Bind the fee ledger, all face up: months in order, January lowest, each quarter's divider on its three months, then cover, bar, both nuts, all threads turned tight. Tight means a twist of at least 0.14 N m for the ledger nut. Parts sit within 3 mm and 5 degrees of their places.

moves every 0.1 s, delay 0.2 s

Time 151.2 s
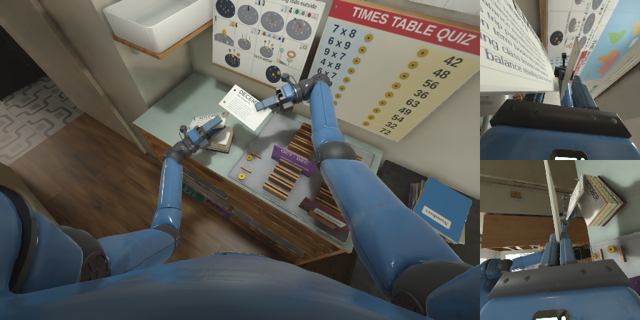C559 R516630384407528478519592535009e564610318 L484646382578474556487404473049e447651269

L496516497489489504500
L496516497489490503500
L497516497490490503500
L498513497492491503500
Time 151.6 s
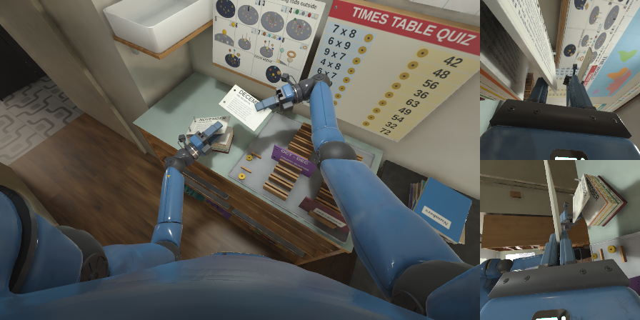C559 R516630384407528478519592535009e564610318 L483652381570487570495401486041e448652261

L500509496494494502500
L508505493497497501500
L517501490499498500500
L525500487
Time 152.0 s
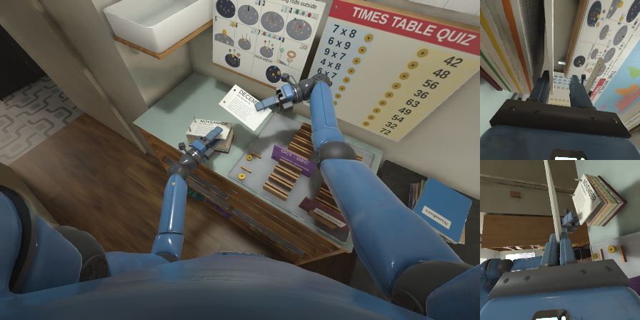C559 R516630384407528478519592535009e564610318 L482658380561499579500400499041e449653254

L528499485
L523499487
L514499492
L506500497
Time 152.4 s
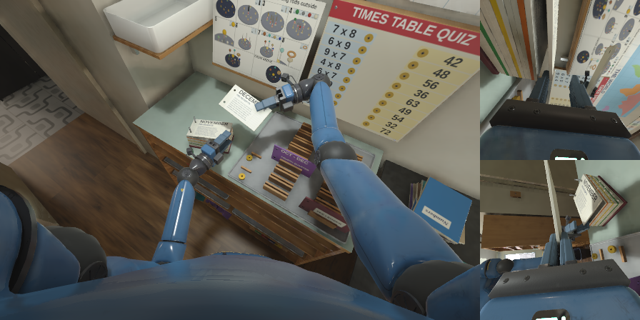C559 R516630384407528478519592535009e564610318 L492659375560500580500400500041e449653248

L502500499
hold
hold
L499502497499500501526
